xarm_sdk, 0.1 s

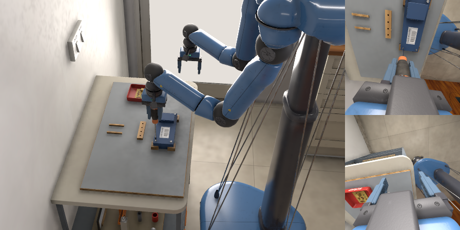R 312 -453 102, 0 0 -100, -100 8 0, 86. L 463 -9 197, 0 0 -100, -99 15 0, 33. Base. Camera 376 1392 1468, 1 -74 -67, -100 -1 0
right.set_servo_cartesian([312.1, -453.3, 101.5, 179.9, 0.1, -94.8])
right.set_gripper_position(780)
left.set_servo_cartesian([463.2, -8.7, 196.5, -179.9, 0.0, -98.8])
left.set_gripper_position(294)
base.move(0.0, 0.0, 0.0)

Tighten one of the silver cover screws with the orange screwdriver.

right.set_servo_cartesian([312.1, -453.4, 101.8, 180.0, 0.1, -94.8])
left.set_servo_cartesian([462.5, -8.7, 197.0, -179.9, 0.0, -70.2])
left.set_gripper_position(0)
base.move(0.1, -0.1, 0.0)
